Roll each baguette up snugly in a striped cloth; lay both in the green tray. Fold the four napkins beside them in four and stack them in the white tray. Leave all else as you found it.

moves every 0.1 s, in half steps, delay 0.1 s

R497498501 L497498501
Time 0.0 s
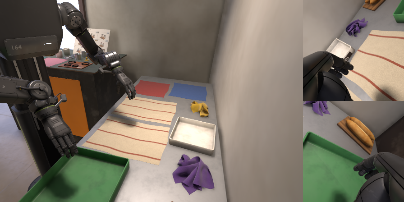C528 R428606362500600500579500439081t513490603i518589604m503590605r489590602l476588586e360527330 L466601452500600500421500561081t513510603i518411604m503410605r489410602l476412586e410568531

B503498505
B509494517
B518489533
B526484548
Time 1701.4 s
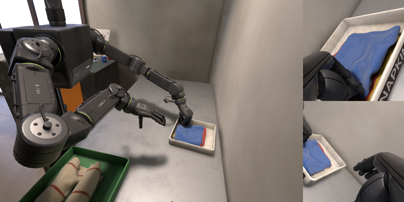C528 R503605394531595503595469500081t513490603i518589604m503590606r489590602l477587586e441564321 L548639441496600497436500577000t510457602i518464603m502456606r490462602l477461592e478575504

L496450502
L494440506
L492436509498498499500
L488440521495496497500e499476546
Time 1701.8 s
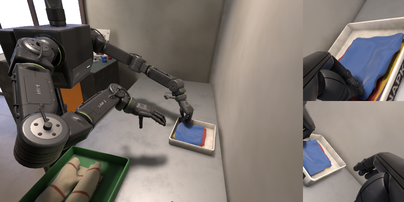C528 R503605394531595503595469500081t513490603i518589604m503590606r489590602l477587586e441564321 L548632441496600497436500577000t510457602i518464603m502456606r490462602l477461592e479573507

L482446534494494494500
L478454545491492492500
L474456552491492492500t503503502i500496502m501503499r500496500l500496500
L472458555489492491500t502505502i501495502
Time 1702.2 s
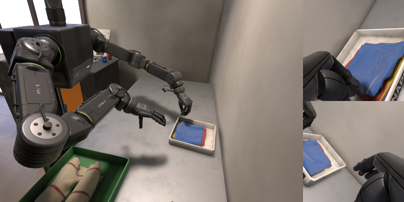C528 R503605394531595503595469500081t513490603i518589604m503590606r489590602l477587586e441563321 L546623445500600494433504574000t510457602i518464603m502456606r490462602l477461592e477570517

L472460555489492491500t501505502i501495502m501502499
L473462554489492491500t501505501m500502499
L475466550491492492500i501497501
L478472541492492493500
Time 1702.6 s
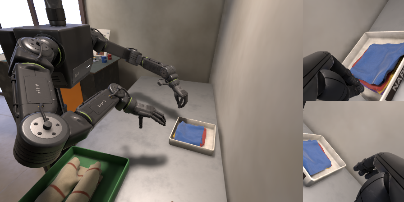C528 R503605394531595503595469500081t513490603i518589604m503590606r489590602l477587586e441563321 L542616454506599488430513570000t510459603i518461605m503456607r490458602l477457592e471568529

L484480528t501503501i501498501
L491488516497498498500
Lt500503501
Lt500503500i501497501
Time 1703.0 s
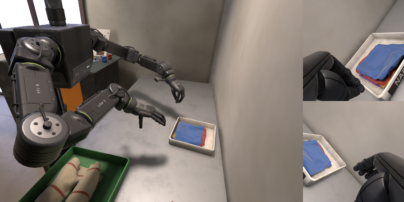C528 R503604394531595503595469500081t513490603i518589604m503590606r489590602l477587586e441563321 L539612460509598485428517567000t510459602i519461604m502456607r490458602l477457592e466567535

L497498501
Lt500502500
Lt500501500i501498501m500502499
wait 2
Li501498501
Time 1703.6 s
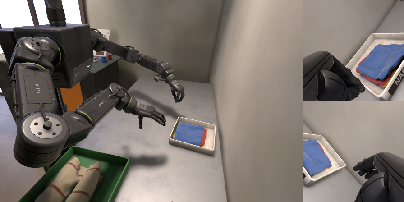C528 R503605394531595503595469500081t513490603i518589604m503590606r489590602l477587586e441563321 L539612460509598484428518567000t510460602i520461604m503456606r490458602l477457592e466567536

Lm501502499
hold
Lt499500500
hold
hold
hold
hold
hold
hold
hold
hold
hold
hold
hold
hold
hold
Lt500501500
Li501498501
hold
hold
hold
hold
hold
hold
Lt499500500
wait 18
Lm500503499
hold
Li500499500
hold
hold
L495498501t500501500i501497501m500501499r500499500l500499500
L491496504500498500500t499514503i502486504m499488502r499487504l496488502
L486492508498498499500t498536504i503466504m499469503r499471504l496473501
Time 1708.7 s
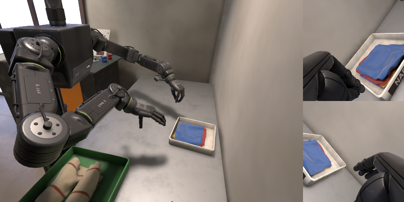C528 R503605394531595503595469500081t513490603i518589604m503590606r489590602l477587586e441563321 L539612460509598484428518568000t510460602i519462604m502457606r490458602l477456592e466567536

L481488509499496497500t500548500i501454500m501457500r499461501l500462495
L474486513499496497500t501537497i499464497m502468497r501471498l503470492
L470484515499496497500t502519496i498479495m502483496
L468482518498496496500t502507498i498492497r501490497l502493496
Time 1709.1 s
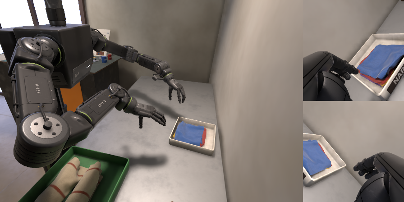C528 R503605394531595503595469500081t513490603i518589604m503590606r489590602l477587586e441563321 L537610462511598484427519566074t509504604i521419607m502416608r488420605l475419589e464567538

L467482517498494496500
L467482517i499496499
L467484517498494499500t501500501
L468482516499494497500i499497499
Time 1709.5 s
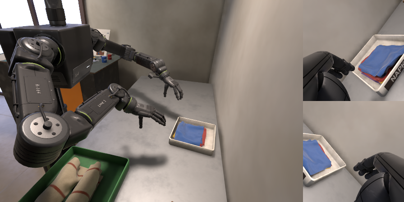C528 R503605394531595503595469500081t513490603i518589604m503590606r489590602l477587586e441563321 L532608465513598483426521564081t511511602i519413605m503411606r489410602l477413586e459566543

L468484516498494496500
L467482517t501499501i499500500
L467482517498496496500
L468484516
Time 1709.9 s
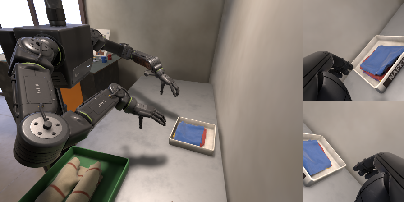C528 R503605394531595503595469500081t513490603i518589604m503590606r489590602l477587586e441563321 L527605467516597483424523561081t512511603i518410604m503411606r489410602l477413586e455564547

L473486514499496497500
L479488508
L485492505
L491494504500498500500
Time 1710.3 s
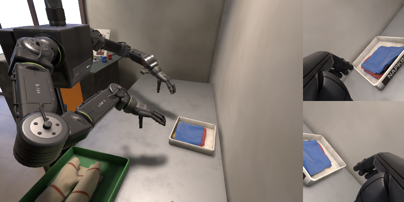C528 R503604394531595503595469500081t513490603i518589604m503590606r489590602l477587586e441563321 L522603470517597483423524559081t513510603i518411604m503411606r489410602l477413586e451562551

hold
L497498501
hold
hold
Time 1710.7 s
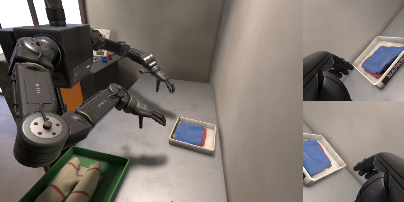C528 R503605394531595503595469500081t513490603i518589604m503590606r489590602l477587586e441563321 L521602470518597483423524558081t513510603i518411604m503411606r489410602l477413586e450562552

hold
hold
hold
hold
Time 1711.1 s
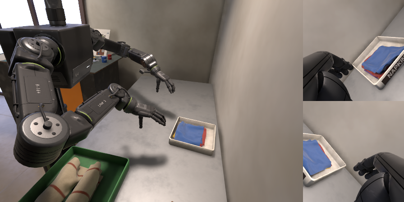C528 R503605394531595503595469500081t513490603i518589604m503590606r489590602l477587586e441563321 L521602470517597483423524558081t513510603i518411604m503411606r489410602l477413586e450562551

hold
hold
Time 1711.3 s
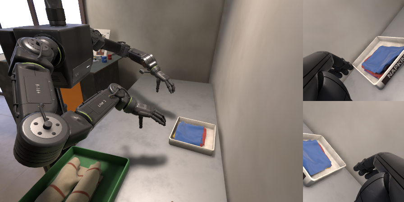C528 R503604394531595503595469500081t513490603i518589604m503590606r489590602l477587586e441563321 L521602470517597483423524558081t513510603i518411604m503411606r489410602l477413586e450562551

hold
hold
hold
hold
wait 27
done
